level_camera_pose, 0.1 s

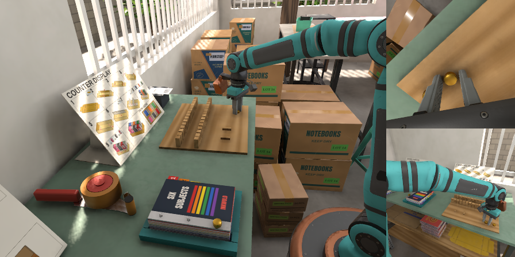R 175 527 1042, 0 100 0, -64 0 -77, 29. Base. Camera 1369, -3 51 86, 100 5 0
R544632511500600500436500423029 B500500500

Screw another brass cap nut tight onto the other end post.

R544632510500600500436500423014
